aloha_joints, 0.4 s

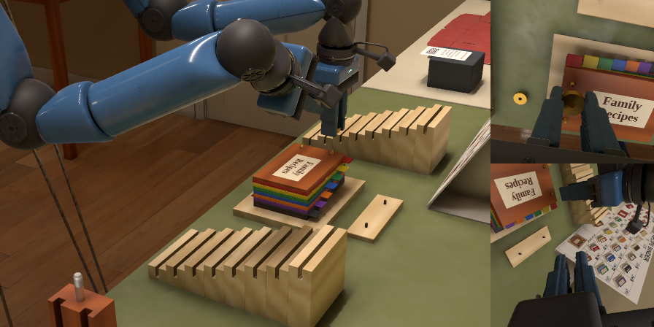R joints -4 17 98 -132 86 35, 590 -15 1068, 30 76 -58, 21 54 82, 10. L joints -5 29 75 0 -104 166, 604 173 949, 0 0 -100, -32 -95 0, 23. Torso joints 767. Base. Camera 711 -1056 1476, -19 88 -44, 98 21 -1
[-0.082, 0.508, 1.307, 0.001, -1.817, 2.903, 0.25, -0.070, 0.293, 1.718, -2.312, 1.495, 0.610, 0.11, 0.767, 0.000, 0.000, 0.000]

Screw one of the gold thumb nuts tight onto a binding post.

[-0.080, 0.500, 1.236, 0.002, -1.738, 2.898, 0.16, -0.071, 0.294, 1.717, -2.313, 1.494, 0.610, 0.11, 0.767, 0.000, 0.000, 0.000]
